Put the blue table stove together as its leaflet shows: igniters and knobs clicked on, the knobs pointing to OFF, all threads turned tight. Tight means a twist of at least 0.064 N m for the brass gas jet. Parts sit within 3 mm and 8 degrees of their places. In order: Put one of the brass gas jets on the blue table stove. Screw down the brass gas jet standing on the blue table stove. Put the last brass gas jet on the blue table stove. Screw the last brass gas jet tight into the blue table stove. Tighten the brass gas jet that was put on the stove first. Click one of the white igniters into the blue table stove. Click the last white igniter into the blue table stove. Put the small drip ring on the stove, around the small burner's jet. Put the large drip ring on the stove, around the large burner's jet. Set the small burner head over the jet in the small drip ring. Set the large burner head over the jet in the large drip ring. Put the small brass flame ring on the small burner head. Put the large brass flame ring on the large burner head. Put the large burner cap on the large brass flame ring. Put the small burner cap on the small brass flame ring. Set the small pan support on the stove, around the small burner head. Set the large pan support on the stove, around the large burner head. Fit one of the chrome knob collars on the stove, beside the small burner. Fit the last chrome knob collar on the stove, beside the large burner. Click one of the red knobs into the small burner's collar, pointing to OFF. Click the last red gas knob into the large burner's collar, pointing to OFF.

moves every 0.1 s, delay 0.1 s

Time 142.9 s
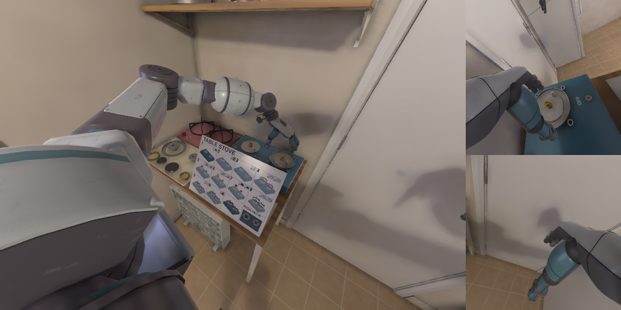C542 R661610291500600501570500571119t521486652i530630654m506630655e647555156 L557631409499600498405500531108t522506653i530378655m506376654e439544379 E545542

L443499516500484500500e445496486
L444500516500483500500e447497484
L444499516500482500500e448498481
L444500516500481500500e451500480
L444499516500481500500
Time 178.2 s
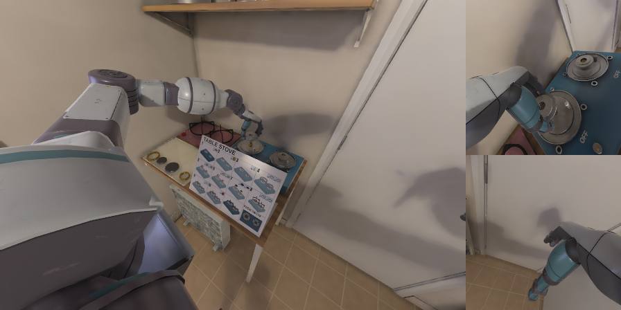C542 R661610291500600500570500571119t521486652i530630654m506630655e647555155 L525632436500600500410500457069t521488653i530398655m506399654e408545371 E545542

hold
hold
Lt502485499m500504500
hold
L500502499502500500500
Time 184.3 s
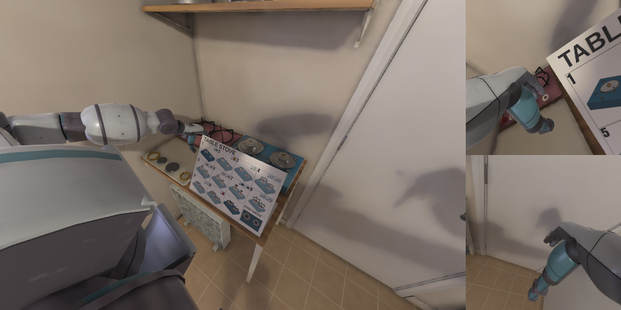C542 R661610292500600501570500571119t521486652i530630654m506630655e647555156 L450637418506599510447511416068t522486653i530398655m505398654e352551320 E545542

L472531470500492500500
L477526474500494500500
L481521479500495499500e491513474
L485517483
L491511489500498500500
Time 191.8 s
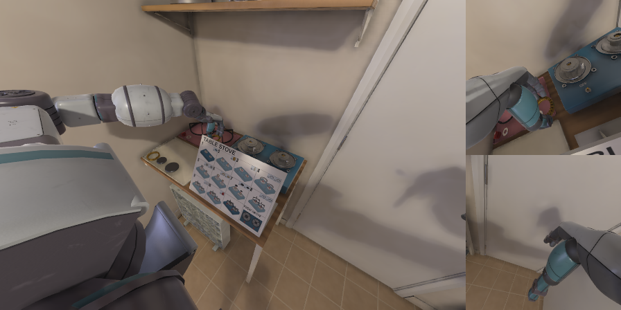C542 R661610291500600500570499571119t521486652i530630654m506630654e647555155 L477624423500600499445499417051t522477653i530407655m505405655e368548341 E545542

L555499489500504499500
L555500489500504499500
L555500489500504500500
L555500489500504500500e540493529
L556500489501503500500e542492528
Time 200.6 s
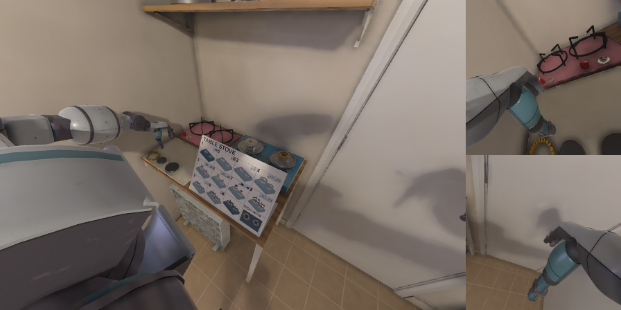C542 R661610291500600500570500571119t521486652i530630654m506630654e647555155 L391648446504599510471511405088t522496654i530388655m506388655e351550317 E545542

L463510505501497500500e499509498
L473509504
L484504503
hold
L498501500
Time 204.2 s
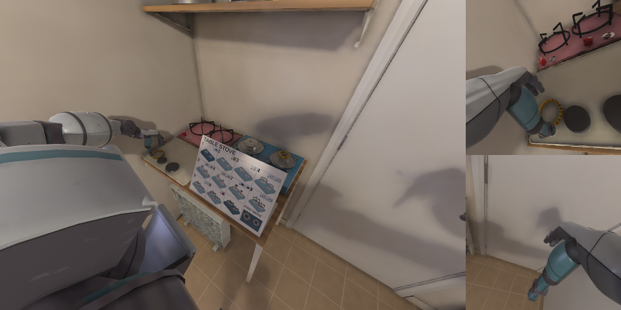C542 R661611292500600500570500571119t521486652i530630654m506630654e647555156 L377657438500600500474500403088t521496653i530388655m506387655e349552314 E545542

L499521500
L500519501
L499515500
L500510500
L500504500
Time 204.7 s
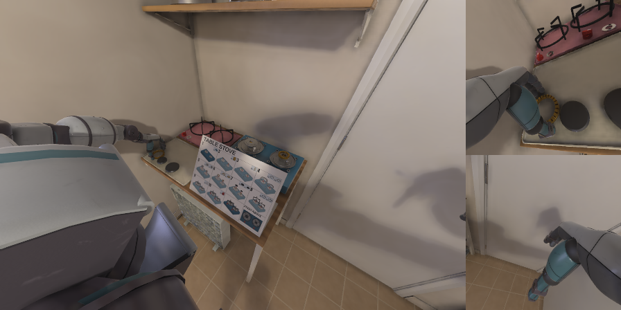C542 R661610291500600500570500571119t521486652i530630654m506630654e647555156 L377666438500600500474500403088t521496653i530388655m506387655e352553318 E545542

hold
hold
L500501500t500496501m500502500
Lt500493501i500503500m500505500
Lt500490501i500507500m500509500
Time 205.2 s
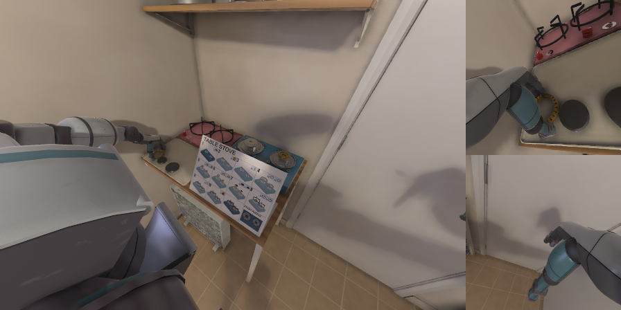C542 R661610292500600500570500571119t521486652i530630654m506630654e647555156 L377666438500600500474500403086t521494653i530388655m506388654e352553318 E545542

Lt500490500i500510500m500511500
Lt500502500i500498500m500499500
Lt500497500i500499500m500499500
Lt500490500i500503500m500501500
Lt501483499i500510500m500505500
hold
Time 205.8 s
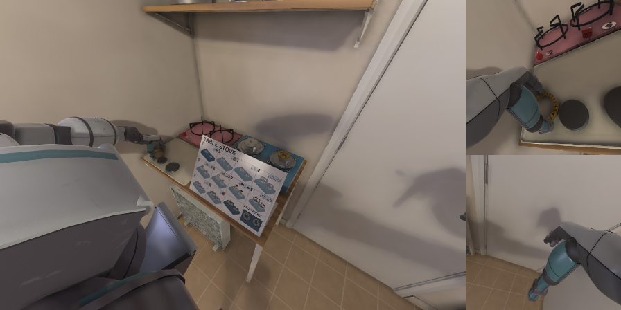C542 R661610292500600500570500571119t521486652i530630654m506630654e647555156 L377666438500600500474500403072t521487654i530394655m505394655e352554318 E545542

Lt501485498i500511499m500508499
Lm500508499
Lt501485499
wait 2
L500487500
L503474500
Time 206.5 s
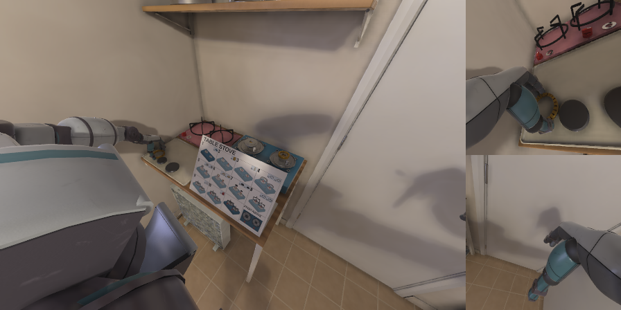C542 R661611292500600500570500571119t521486652i530630654m506630654e647555156 L377666438500600500474500403072t522487653i530395655m505395654e351553318 E545542

L514462502500501500500e494493489
L528460502
L542465505500502500500
L550472507
L554480507499502500500e507496514
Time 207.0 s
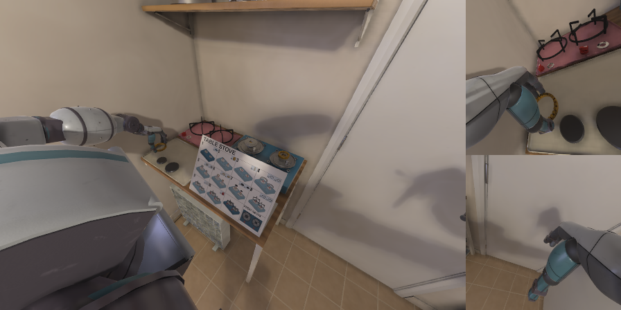C542 R661610291500600501570500571119t521486652i530630654m506630654e647555156 L386650439500600500473500404072t522487653i530395655m505395654e350549315 E545542

L555483507499502500500e509499517
L555484507500502499500e510500518
L555484506500502499500e512499520
L555483506500502500500e514499522
L557483506500502500500e516499524
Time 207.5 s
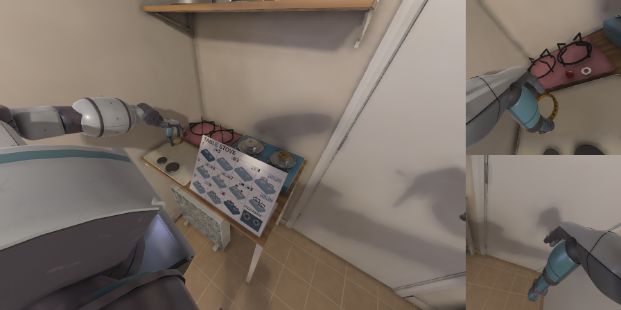C542 R661610292500600500570500571119t521486652i530630654m506630654e647555156 L414641443501600500470500405072t522487653i530395655m505395654e355548323 E545542

L556484507500502500500e516500523
L555485506500502500500
L555485505500503500500
L556488503
L557489501501502500500
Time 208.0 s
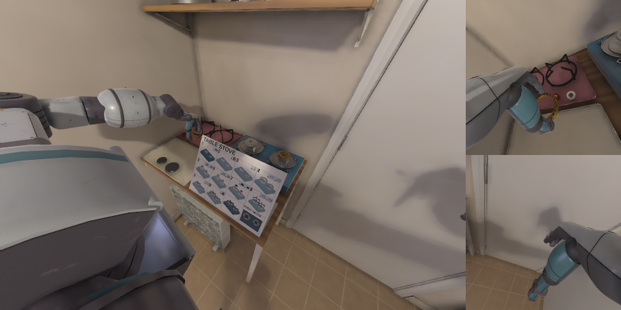C542 R661610291500600500570500571119t521486652i530630654m506630654e647555156 L442633445500600499466499406072t522487653i530395655m505395654e363547336 E545542

L558492498500502500500
L558494496500502500500
L557496495500502500500t500483499
L557498493501502500500
L557500491501502500500
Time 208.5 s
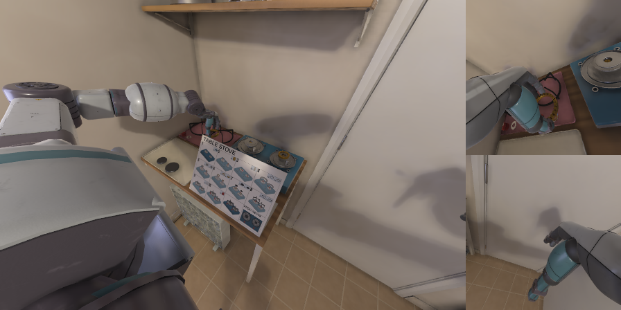C542 R661610291500600500570500571119t521486652i530630654m506630654e647555156 L473629444500600500463500407072t521487653i530395655m505395654e378546352 E545542

L558500491500502500500
L558499491500502500500e534497525
L558499491500502500500e537496525
L557499492500502500500e537496523
L554501492500502500500e537498521
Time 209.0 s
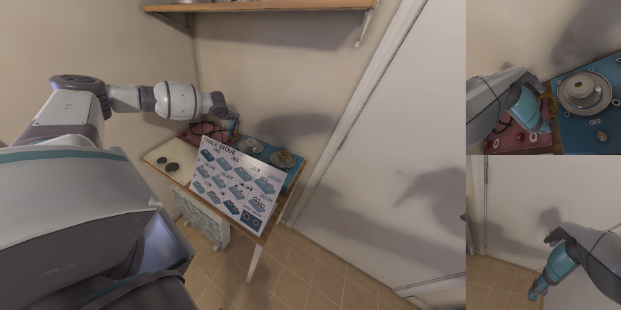C542 R661610291500600500570500571119t521486652i530630654m506630654e647555155 L500629441500600500460500408072t521487653i530395655m505395654e392545362 E545542

L550502492e536499519
L542504492e532500516
L534507494500501500500
L521510497
L511511498
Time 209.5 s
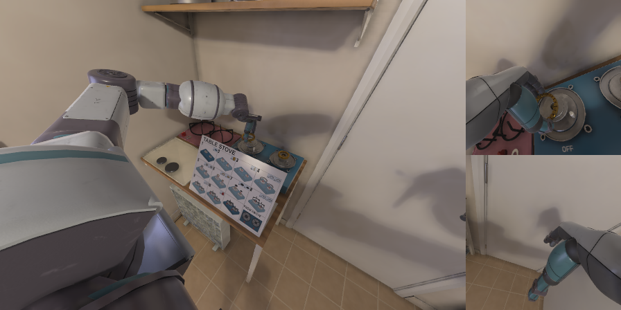C542 R661610291500600500570500571119t521486652i530630654m506630654e647555155 L523631437499600500458499409072t521487653i530395655m505395654e409545371 E545542

L503508499
hold
hold
hold
hold
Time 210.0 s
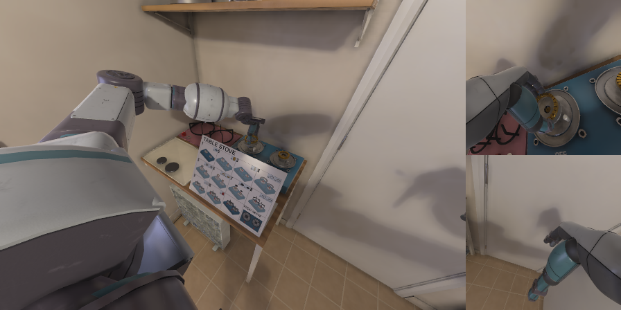C542 R661610291500600500570500571119t521486652i530630654m506630654e647555155 L526634436500600500458500409072t521487653i530395655m505395654e412546372 E545542

L497503495505500498500
L495506491509500496500
L495508491508500496500
L499505496
L502504501500500500500
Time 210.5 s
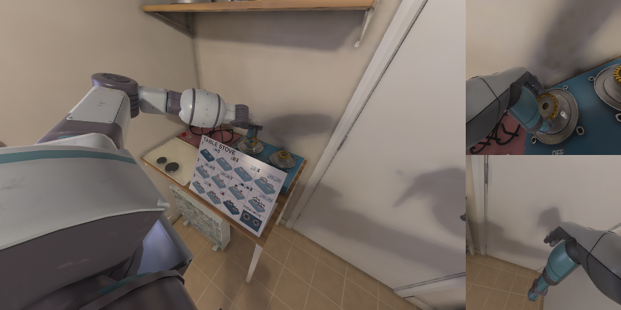C542 R661610291500600501570500571119t521486652i530630654m506630654e647555155 L525636434504600509458510410072t521487653i530395655m505395654e408548370 E545542

L503503505
L503501507498500501500
L503500506497500501500
L502500504496500502500
L501501502496500502500
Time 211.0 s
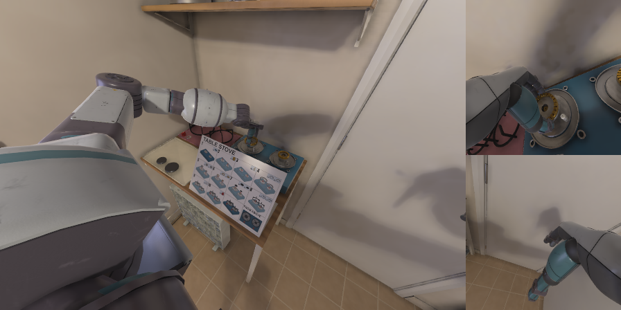C542 R661610291500600500570500571119t521486652i530630654m506630654e647555155 L526637436503600505458506409072t521487653i530395655m505395654e410548371 E545542

L501501501496500502500
L500501500496500502500
hold
L500500499499500501500
L500500499
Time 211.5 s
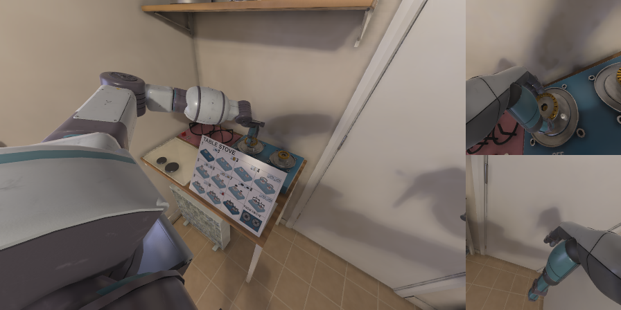C542 R661610291500600500570500571119t521486652i530630654m506630654e647555155 L526638436499600500458499409072t521487653i530395655m505395654e413547372 E545542

hold
hold
L499501499t500492500i499505500m501503500
Lt500501500i500501500m500501500
Li500499500m500499500
L500500500
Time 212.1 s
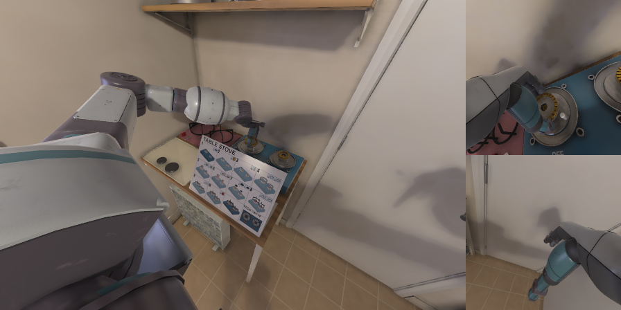C542 R661610291500600500570500571119t521486652i530630654m506630654e647555155 L526638436499600500458499409073t521488654i530395655m506395654e413547372 E545542

Lt500501500i500499500m500499500
L500499500i500499500m500499500
L500493500t500505500i500495500m500495500
L500487500t500505500i500495500m500495500e498493499
L500481500i500497500m500497500
L500481500
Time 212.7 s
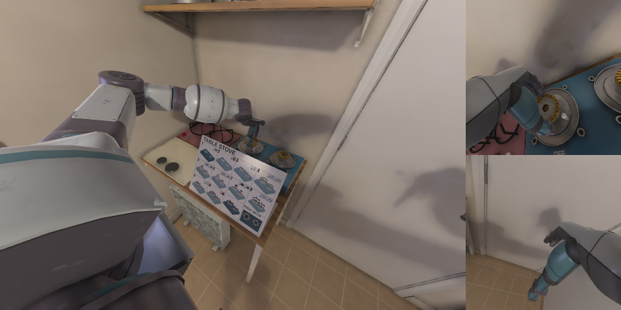C542 R661610291500600501570500571119t521486652i530630654m506630654e647555155 L526634436499600500458499409085t521494654i530389655m505389654e412545372 E545542

L500488500
hold
hold
hold
hold
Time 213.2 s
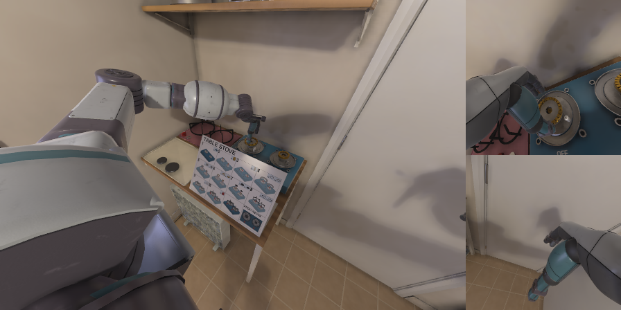C542 R661610291500600500570500571119t521486652i530630654m506630654e647555155 L526631436499600499458499409085t521495654i530389655m505389654e412545372 E545542

hold
Le498506499
Le497510499
L500501500e497512499
Le498511499
hold
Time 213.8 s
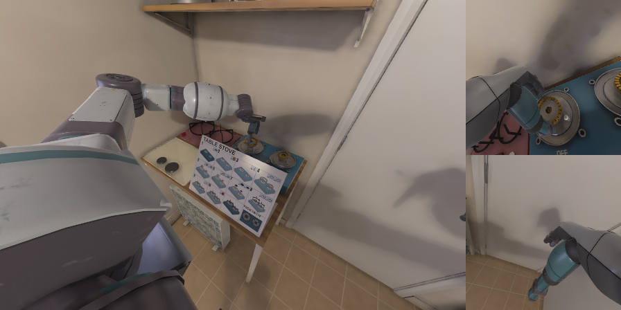C542 R661610291500600500570500571119t521486652i530630654m506630654e647555155 L526631436499600499458499409085t521495654i530389655m505389654e410549371 E545542

hold
hold
hold
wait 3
Lt500501500i499499500m501502500
Lt500505500i497494501m501517496
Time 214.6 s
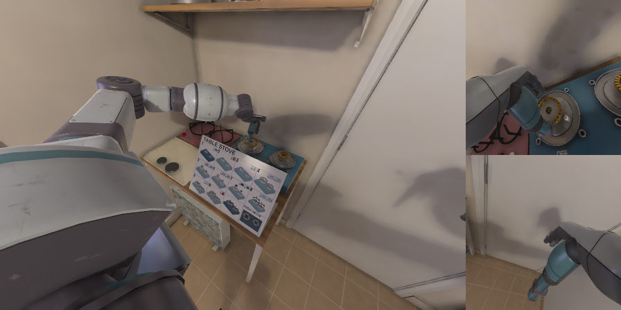C542 R661610291500600500570500571119t521486652i530630654m506630654e647555155 L526631436499600500458499409085t521495654i530389655m505389654e411549371 E545542

Lt500512500i494490500m501545473
Lt500516499i493489500m502550452
Lt501513498i495488497m503533449
Lt500507498m502511467
Li499496499m500501487
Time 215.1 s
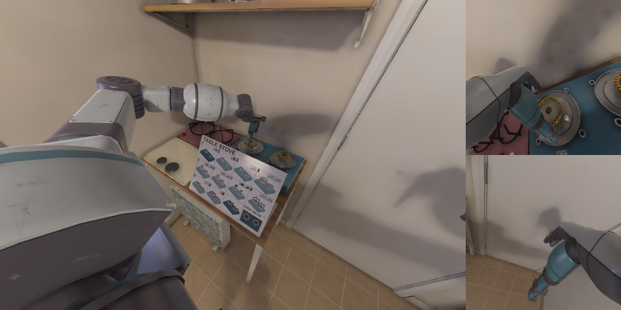C542 R661610291500600500570500571119t521486652i530630654m506630654e647555155 L526631436499600500458499409083t522512652i522373653m508445601e411549371 E545542

Lt500501500m500500496
hold
Lt500497501m500501499
L497492500501502500500t500491501i500503501
L494480499503504501500t500488501i500507502
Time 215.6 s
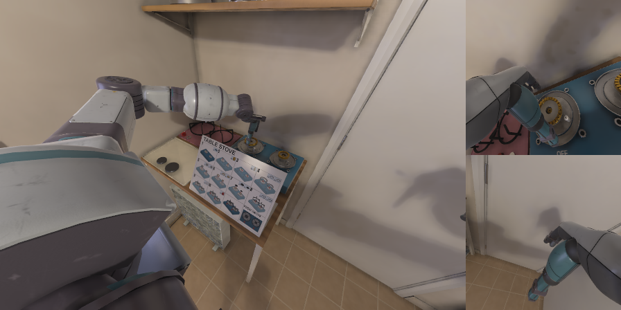C542 R661610291500600500570500571119t521486652i530630654m506630654e647555155 L526631436499600500458499409084t521512652i522371653m508445593e410549371 E545542

L480474499505507503500t500488501i500509502
L464478498507510504500t500495500i500510501
L449487500509511505500t500496500i500505500
L444494499510512505500i500503500
L443499499511513505500i500503500
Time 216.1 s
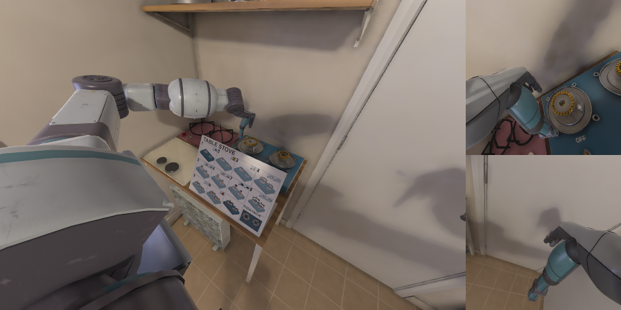C542 R661610291500600501570500571119t521486652i530630654m506630654e647555155 L510621436494599512445507417064t522499653i522383655m508446593e392547362 E545542

L444501499511514505500t500497500i500502500
L445501499511514506500t500491501i500507501m500500497
L446501498510514506500t499500500i500501500m501500500
L447501499511514506500t500498500i500501500
L448502498511514506500t500505499i500498499m500500502
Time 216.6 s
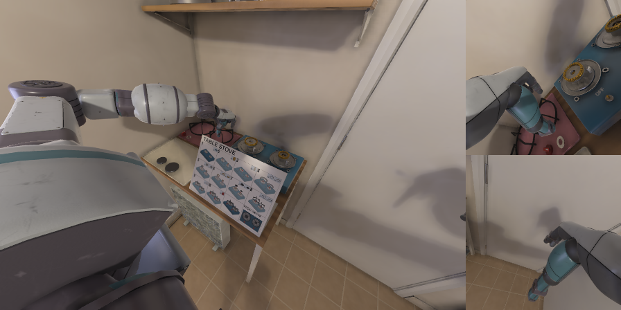C542 R661610291500600501570500571119t521486652i530630654m506630654e647555155 L482621436490594534425515435057t521494654i522388655m509446592e370545344 E545542

L448504497511514506500
L449507494511514505500t500503500e470495462
L451512491511515505500
L453516487511515505500
L454519483511514506500
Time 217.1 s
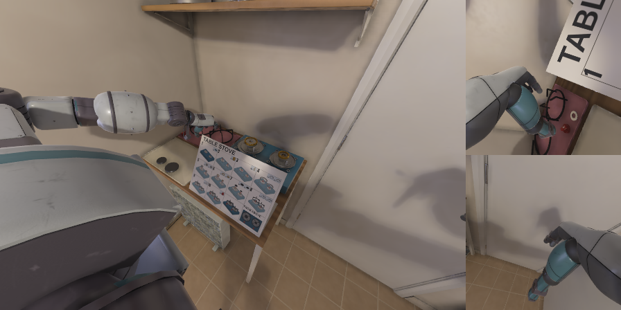C542 R661610291500600500570500571119t521486652i530630654m506630654e647555155 L457624434492584554410518460061t521498653i522387655m509446593e355540325 E545542

L456523480511514506500
L457526478511514506500
L458528476511514506500
L458531474510514506500
L458531473510514505500
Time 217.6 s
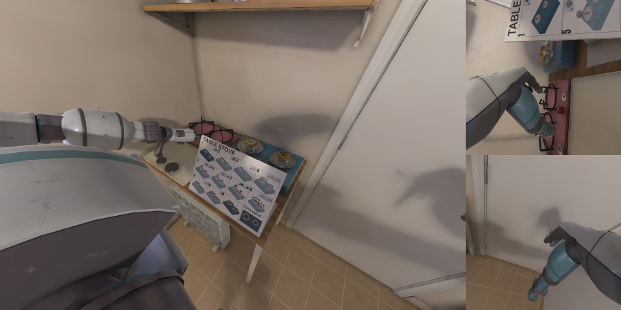C542 R661610291500600501570500571119t521486652i530630654m506630654e647555155 L435635424500570571402513487061t522497653i522387655m509446593e346543306 E545542

L457531474510513505500
L457531474510513505500
L460529476509512505500e492509476
L464526479507510504500
L472520484505507503500
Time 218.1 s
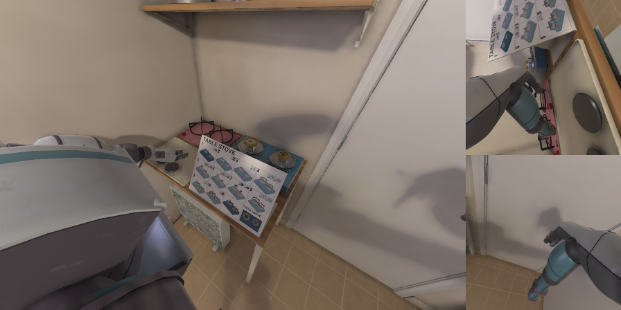C542 R661610291500600500570500571119t521486652i530630654m506630654e647555155 L417649412510558581401505509061t522497653i522387655m509446593e341549293 E545542

L478517488503505502500
L488509493502503501500
L495504497501501501500
hold
L500500500
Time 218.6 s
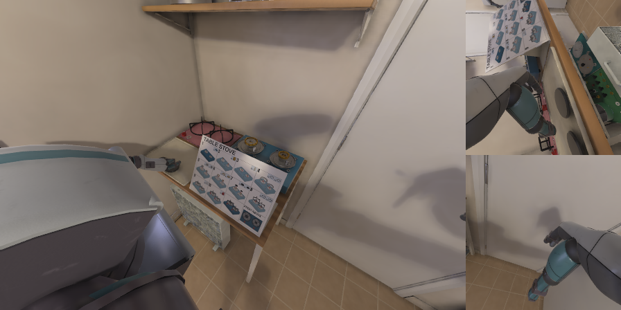C542 R661610291500600500570500571119t521486652i530630654m506630654e647555156 L408656407515553583402501517061t522497653i522387655m509446593e340552289 E545542

hold
L500502500
L500511500
L500521501500500501500
L500525501
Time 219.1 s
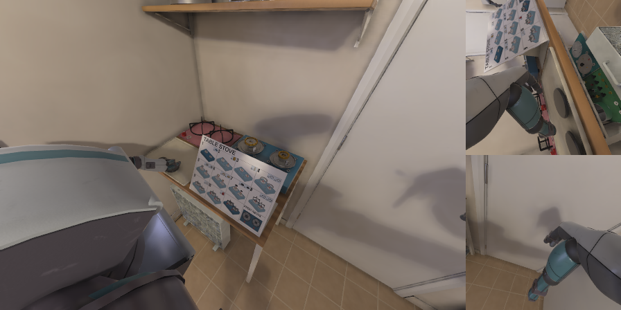C542 R661610291500600500570500571119t521486652i530630654m506630654e647555156 L408658407515553583401501517061t522497653i522387655m509446593e341555290 E545542

L500523501
L500517500
L500511499
hold
hold
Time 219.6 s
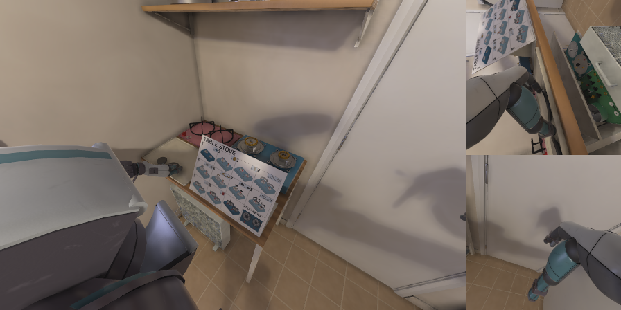C542 R661610291500600500570500571119t521486652i530630654m506630654e647555155 L408667407515553583402500517061t522497653i522387655m509446593e342561291 E545542

hold
Lt500498500i500502500
Lt500495500i500506500
Lt500492500i500509500
Lt500490500i500505500
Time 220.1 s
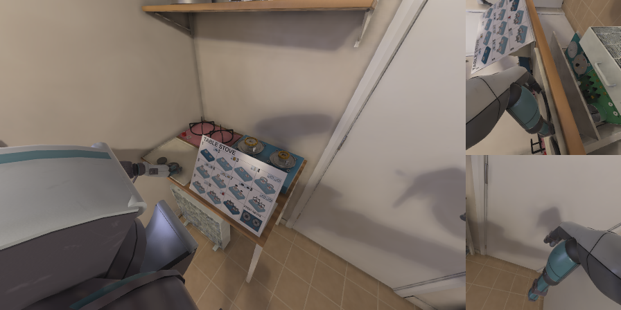C542 R661610291500600500570500571119t521486652i530630654m506630654e647555156 L408667407515553583401500517056t521494653i521391655m509446593e342561291 E545542

Lt500496500i500501500
Li500504500m500500499
Lt501494500i501511500m500500496
Lt501488500i501516500
Lt501487500m500500496
Lt501484499i501515499m500500496
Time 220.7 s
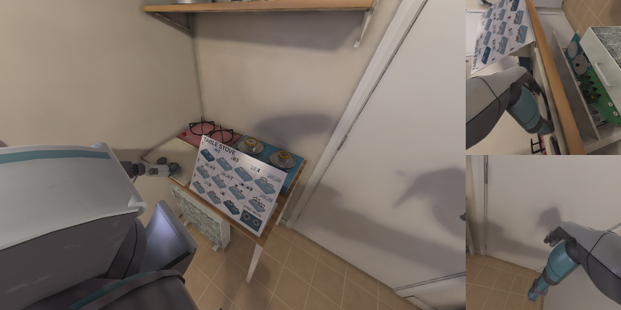C542 R661610291500600500570500571119t521486652i530630654m506630654e647555156 L408667407515553583401500517051t521491653i521395655m509446590e342561291 E545542

Lm500500496
Lm500500496
Lm500500496
hold
L502492502500498500500m500500496
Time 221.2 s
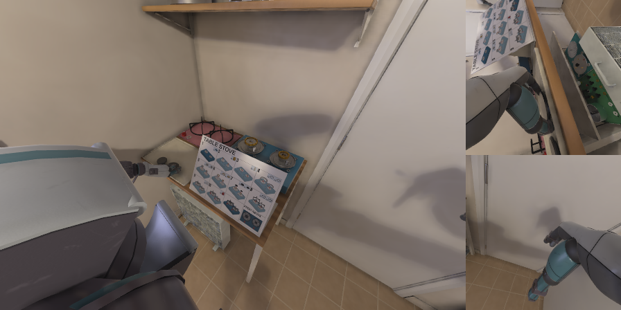C542 R661610291500600500570500571119t521486652i530630654m506630654e647555156 L408667407515553583401500517050t521491653i521395654m509445583e342561291 E545542

L505480504500496500500
L513468510500493500500
L522460516500491500500m500499498
L529457521500490500500
L531457524500489500500
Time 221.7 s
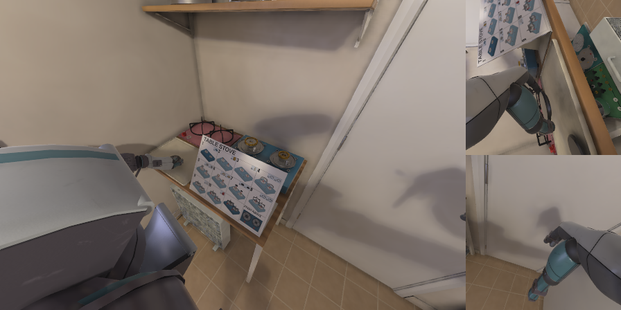C542 R661610291500600500570500571119t521486652i530630654m506630654e647555156 L414654412506554584400500507050t522491653i521395654m509445579e341557290 E545542

L532458525500487500500
L533458526501486500500
L533458526501486500500
L533457526501486500500
L534457526500486500500t499485500
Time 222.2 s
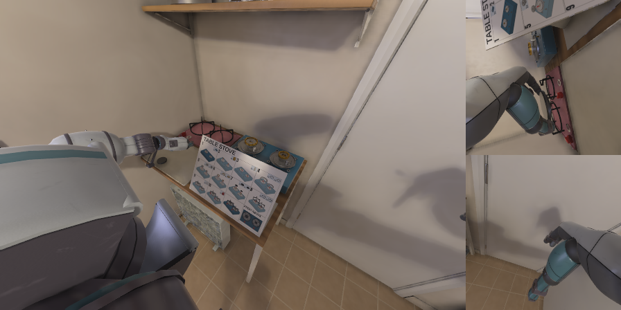C542 R661610291500600500570500571119t521486652i530630654m506630654e647555156 L430631426484554583402500482051t522491653i521395654m509444578e344561297 E545542

L534458526500485500500
L534458527501485500500
L534457527501485500500
L536458526501484500500e527496553
L540461523501484500500e533486559
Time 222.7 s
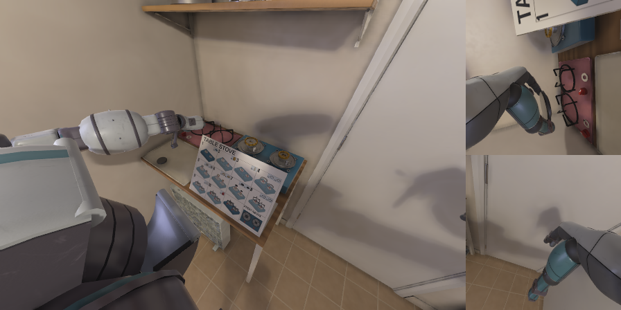C542 R661610291500600500570500571119t521486652i530630654m506630654e647555156 L446611439464554576410500457051t521491653i521395654m509444578e354563319 E545542

L547467518501484500500e538468564
L554475512501484500500
L558483506501484501500
L560491500500485501500
L562495496500485501500e571467559
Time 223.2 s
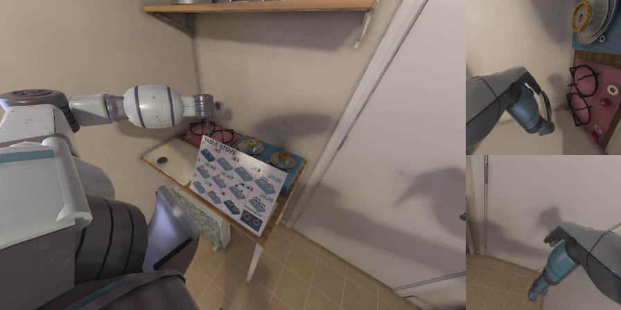C542 R661611292500600500570500571119t521486652i530630654m506630654e647555156 L468600445446554565423500436051t521491653i521395654m509444578e371549345 E545542

L562498494500485500500e574471553
L561502493500485500500e579475547
L560499494500485500500e581477540
L561499493500486500500e583481533
L561501493500487501500e583487527
